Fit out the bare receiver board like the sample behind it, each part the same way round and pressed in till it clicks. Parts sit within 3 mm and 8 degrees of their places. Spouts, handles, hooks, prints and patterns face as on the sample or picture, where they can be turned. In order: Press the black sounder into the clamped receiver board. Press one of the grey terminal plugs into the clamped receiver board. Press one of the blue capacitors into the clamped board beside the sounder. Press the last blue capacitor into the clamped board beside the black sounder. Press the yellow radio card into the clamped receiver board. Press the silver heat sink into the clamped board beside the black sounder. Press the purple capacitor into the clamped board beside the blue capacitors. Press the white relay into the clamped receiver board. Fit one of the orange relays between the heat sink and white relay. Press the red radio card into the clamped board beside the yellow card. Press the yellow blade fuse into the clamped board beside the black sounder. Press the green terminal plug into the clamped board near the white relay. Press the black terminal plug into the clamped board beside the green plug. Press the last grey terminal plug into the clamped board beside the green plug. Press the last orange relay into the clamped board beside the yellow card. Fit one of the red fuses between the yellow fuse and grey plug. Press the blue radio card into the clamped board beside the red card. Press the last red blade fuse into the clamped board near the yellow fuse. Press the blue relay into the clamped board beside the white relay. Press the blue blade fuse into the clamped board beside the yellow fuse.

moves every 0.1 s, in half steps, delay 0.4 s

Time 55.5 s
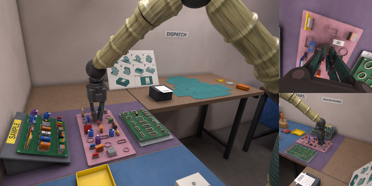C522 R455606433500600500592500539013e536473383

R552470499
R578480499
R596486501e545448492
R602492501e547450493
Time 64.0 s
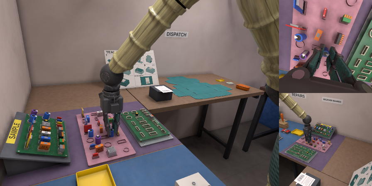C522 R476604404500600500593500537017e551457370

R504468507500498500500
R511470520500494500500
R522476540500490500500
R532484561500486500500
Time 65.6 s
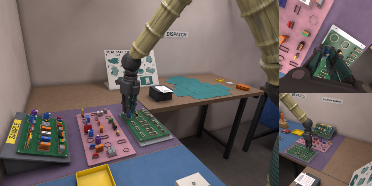C522 R494598437500600499579501561017e561446400

R500500500
R500504500
R500508500
R500510500
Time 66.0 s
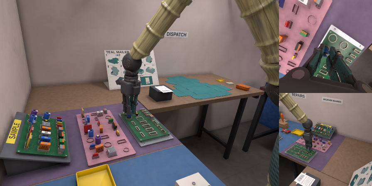C522 R494598437500600500579500561017e561446400

R501510499
R501510499
R500510500
R500512500
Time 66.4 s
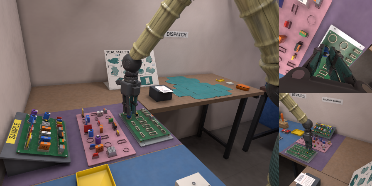C522 R494599437500600499579500561017e560447401

R500516500
R500520500
R500524500
R500530500500500500500
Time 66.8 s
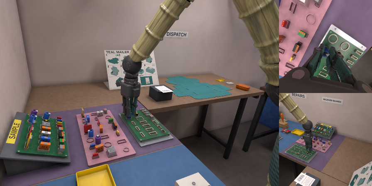C522 R494601437500600499579500561017e559448401

R500534500
R500538500
R496504501
R499504501
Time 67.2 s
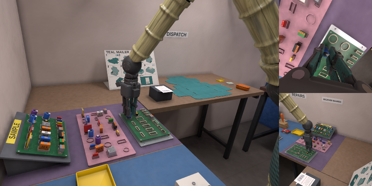C522 R494601437500600500579500561017e558448401

hold
hold
hold
hold
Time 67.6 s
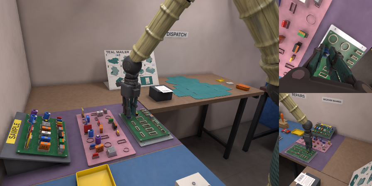C522 R494601437500600500579500561017e559448401

R500500500
hold
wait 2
R500500500500500500516
hold
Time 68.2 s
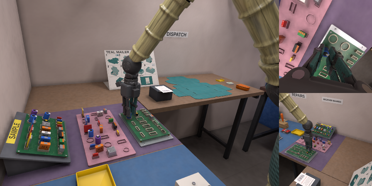C522 R494601437500600500579500561017e559448401

hold
hold
hold
R501490499
R501478499
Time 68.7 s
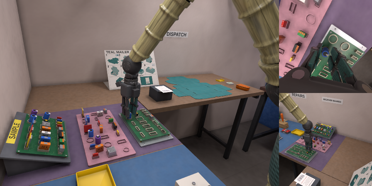C522 R494601437500600500579500561033e559448401

R493474490
R480478477500504500500
R462484461500506500500
R448488447500508500500
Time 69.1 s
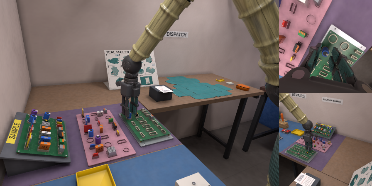C522 R494599437500600500579500561033e560446400

R444494440500510500500
R443498439500510500500
R443500439500510500500
R443502439500510500500
